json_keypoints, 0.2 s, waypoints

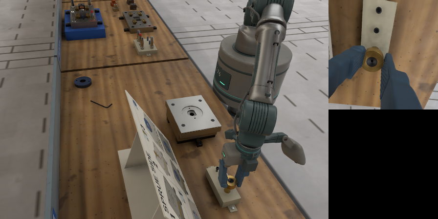R 438 605 928, -1 0 -100, -98 18 2, 31. Base. Camera 817 983 1584, -27 -73 -63, -95 31 4
{"arm": {"points": [440.3, 604.6, 1048.2, 463.8, 600.4, 927.8, 413.2, 609.7, 928.6]}, "base": [0.0, 0.0, 0.000]}

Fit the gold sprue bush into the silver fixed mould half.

{"arm": {"points": [441.0, 583.5, 1114.3, 448.8, 580.6, 994.1, 430.7, 589.2, 994.4]}, "base": [0.0, -0.1, 0.000]}
